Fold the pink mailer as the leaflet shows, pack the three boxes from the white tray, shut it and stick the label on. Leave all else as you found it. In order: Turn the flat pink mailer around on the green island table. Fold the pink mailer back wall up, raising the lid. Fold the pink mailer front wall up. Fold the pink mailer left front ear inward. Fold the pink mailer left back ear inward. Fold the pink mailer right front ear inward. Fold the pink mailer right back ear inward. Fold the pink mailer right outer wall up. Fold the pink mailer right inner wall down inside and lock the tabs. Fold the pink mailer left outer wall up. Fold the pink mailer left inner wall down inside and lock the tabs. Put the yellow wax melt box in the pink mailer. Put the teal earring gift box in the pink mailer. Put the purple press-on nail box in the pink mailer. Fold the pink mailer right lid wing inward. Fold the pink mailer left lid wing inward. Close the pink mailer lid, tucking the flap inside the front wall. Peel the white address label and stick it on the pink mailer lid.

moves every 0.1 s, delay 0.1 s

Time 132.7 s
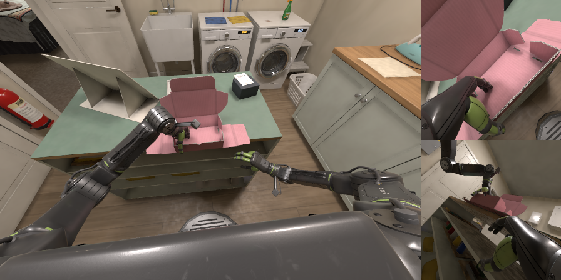C555 R538664331427557537449418526069t515505625i523589626m506589625r490540566l479539559e608596276 L471631336502597477489478403086t515504624i524404626m506403625r490460566l478461560e411605277 E494555

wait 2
Lt500498500
hold
Lt500498500
Lt500498500
Re500505493
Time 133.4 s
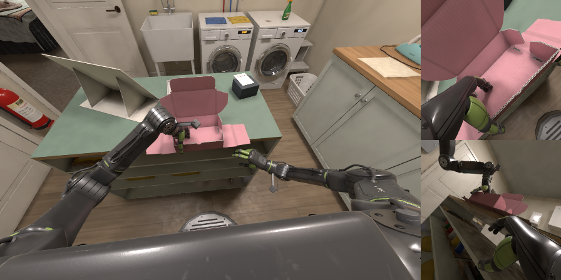C555 R537664332427558537449418526069t515505625i523589626m506589625r490540566l479539559e608596277 L471631336502597477489477403084t515503624i524404626m506403625r490460566l478461560e411605277 E494555

Re501508488
R499500499e501509487
Re500508488
Re499508488 Lm499504503
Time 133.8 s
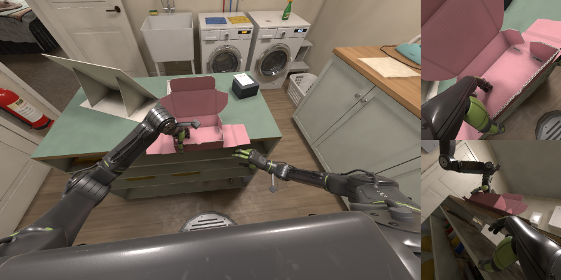C555 R537664332427558537448418526069t515505625i523589626m506589625r490540566l479539559e608599271 L471631336502597477489477403084t515502624i524404626m506403625r490460566l478461560e411605277 E494555

R499498500
R500495501e502501494
R500488502 Lt501500501
R499481502500499500500
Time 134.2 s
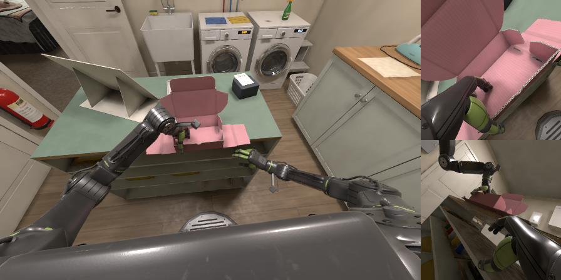C555 R537661332427558537448418526069t515505625i523589626m506589625r490540566l479539559e609600268 L471631336502597477489477403084t515502624i524404626m506403625r490460566l478461560e411605277 E494555

R499475503500497500500 Lm500504503
R499472504500497500500
R497471504500497500500 Lt500498500
R494472505
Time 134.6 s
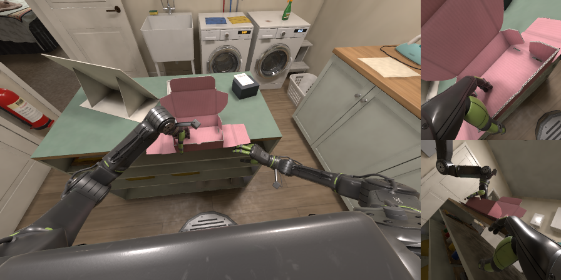C555 R537652333426558534447418524069t515505625i523589626m507589625r490540566l479539559e614593269 L471631336502597477489477403085t515504625i524404626m506403625r490460566l478461560e411605277 E494555

R490472506
R487472506499500500500m499502500
R485473506499501499500
R485472505499502497500m499503500
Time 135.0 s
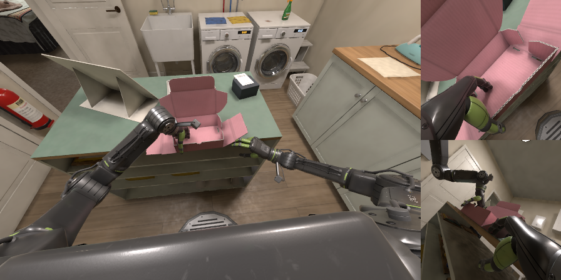C555 R533640335426558533447419524069t515505625i523589626m506588625r490540566l479539559e617588269 L471631336502597477489477403084t516502625i524404626m506403625r490460566l478461560e411605277 E494555

R485472503498503496500 Lt499499500
R484473502498505496500i501504500m500501500 Lt499499500
R482476502497507496500i501505499m500499500 Lt499499500
R481480501497509495500i501506499 Lt499499500
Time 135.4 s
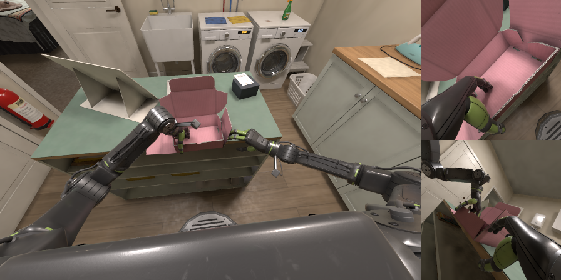C555 R526628337432564536444423531069t515505625i523586626m506590625r490540566l479539559e620584268 L471631336502597477489478403084t515502625i524404626m506403625r490460566l478461560e411605277 E494555

R482483500496512494500i501506499 Lt499500499
R480485498495514494500i501512500
R478488497495514494500i502516500
R479492497495515493500i503519500e463561464
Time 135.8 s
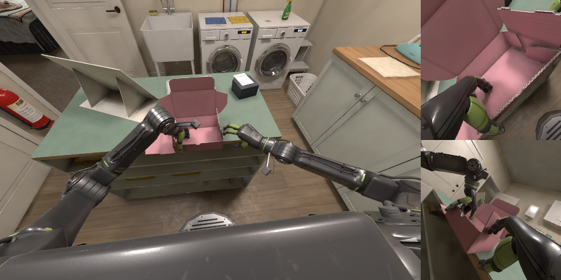C555 R520623337445572542444430545064t515504625i522577625m506589625r490540566l479539559e615596259 L470631336502597477490477403084t514503624i524404626m504405625r490460566l478461560e410605277 E494555

R481495498494516493500i504522499e451561467
R484499498493517494500i504513498e446553473 Lt501499501m503501503
R486499499494517495500e444543480 Lm503500503
R487499500496517495500i502501500e443535483 Lm504499503
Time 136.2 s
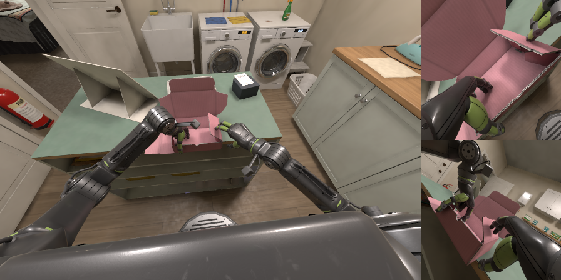C555 R514620336462579547451439562075t515504625i524599624m506589625r490540566l479539559e594618247 L471631336502597477490477403084t515504624i524404626m505406625r490460566l478461560e411604278 E494555

R488499501497516495500i501497501e443528486
R489500504498515495500i501495501e448521491 Lm504499502
R490501507499512495500i500494501e456514497 Lt500497501m504498502
R491503510497508493500i500493501e467508508
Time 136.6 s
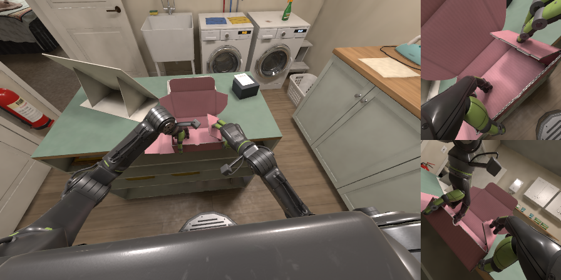C555 R510619337480583552464444575074t515504625i525596624m506589625r490540566l479539559e573627244 L471631336502597477490477403084t515503624i524404626m506405625r490460566l478461560e411604278 E494555

R492505510495505493500i499493501e481503519
R494504509496504494500i499493501e493500521 Lm504498502
R496505507497502495500t501503500i499494501e497499516 Lt500499500
Rt501505500i500494501e499499509
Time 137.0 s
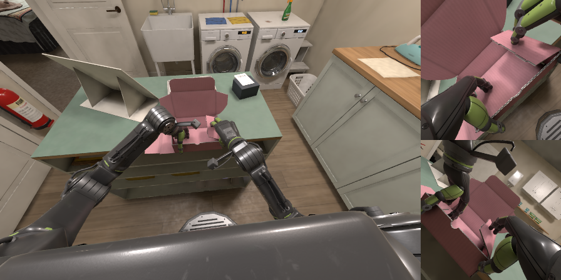C555 R509619340489586550465450579076t514500624i524592625m506589625r490540566l479539559e568628251 L470631336502597477490477403082t515501625i524404626m506405625r490460566l478461560e411605278 E494555

Rt502507500 Lt500501500m504497503
R499505503499500499500t502508500
Rt502509500i500495500 Lt500502499
Lm504496503
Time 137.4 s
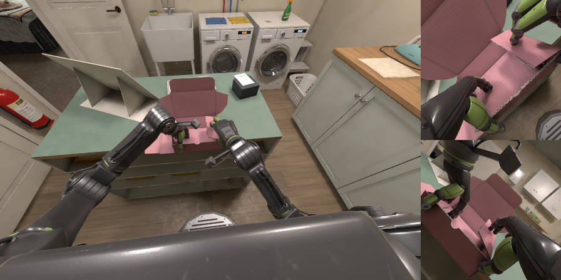C555 R509619340491587549464451580075t515501624i524591626m506589625r490540566l479539559e568628252 L470631336502597477490477403083t515502625i524404626m506405625r490460566l478461560e411605278 E494555

Rt501509500i499494500
R498504502t501509501
R497504502t501510501
R496504500499501500500i500493501 Lm503495503
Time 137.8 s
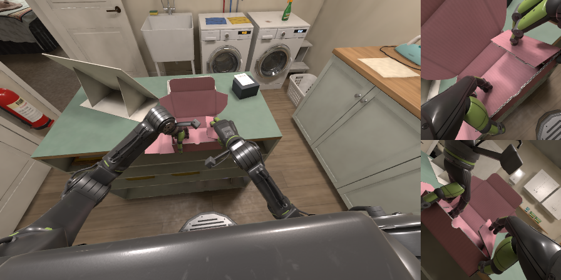C555 R508620340491587549464451580074t514501624i523591625m506589625r490540566l479539559e568628251 L470631336502597477491477403084t515503624i524404626m506405625r490460566l478461560e411604278 E494555

R495504498t502511501i500492501e499500498
R494503497500501501500e503499500
R494503497t503509500i501492500e504499502 Lm504494502
R495504498t503508500i502492500e504499503
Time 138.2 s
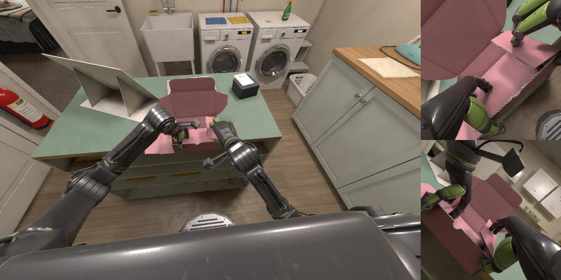C555 R507620338491586550467451580069t514506625i522590626m506589625r490540566l479539559e568628251 L470631336502597477491477403083t515503624i524404626m506405625r490460566l478461560e411605278 E494555

R496504500 Lm504493502
Rt502504500 Lm504493502
Rt502503500i502494500 Lm504492502
Rt502502500i502494500
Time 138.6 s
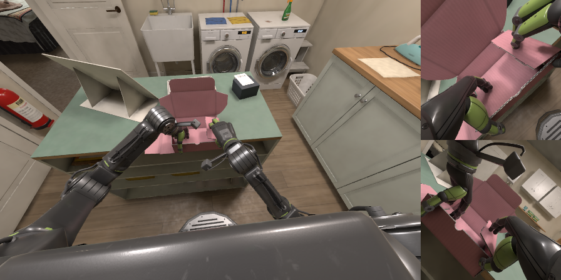C555 R507620338491586550467450580066t515508624i523589625m506589625r490540566l479539559e569628251 L470631336502597477491477403084t515503624i524404626m506405625r490460566l478461560e411605278 E494555

L502515493t500508500i500491499m504482501
Rt501501500 L502512493t500509499i500490499m505479500
Rt501501500i502495500 L501509493493501499500m505477499
Rt500500501 L500504495493500499500m505477497
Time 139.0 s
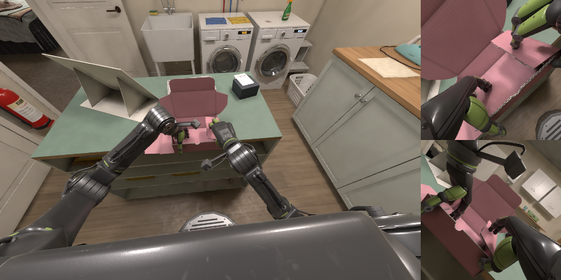C555 R507620338491586550467450580066t516508624i523588625m506589625r490540566l479539559e569628252 L470631335502597476491477403096t515511623i524395625m506402626r490460566l478461560e411604278 E494555

Rt500499500i502496500 L500496496493499499500m505478497
L500484498m504480496
Rt499499500 L499470499497500499500m500493497
Rt499498500i501498501 L499460499m496510501e499481518
